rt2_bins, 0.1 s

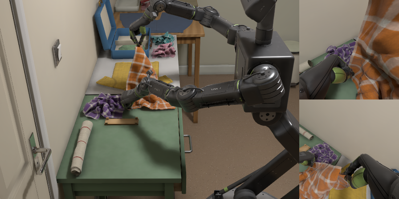R 545 -399 1069, 1 1 -100, 100 -1 1, 0, tips 14 35 123, 23 45 124, 6 46 125, -10 43 56, -22 42 51. L 586 -238 799, 2 -34 -94, -98 17 -8, 0, tips 15 -48 124, 23 -46 124, 6 -52 126, -10 -40 62, -21 -39 56. Base. Camera 398 1498 1828, 4 -87 -50, -100 -3 -3

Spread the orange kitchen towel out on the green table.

0 128 128 128 128 128 128 255 128 128 128 128 128 128 128 128 128 128 128 128 128 128 128 128 128 137 128 128 128 255 128 129 130 129 127 129 128 127 129 128 128 127 128 129 127 128 128 128
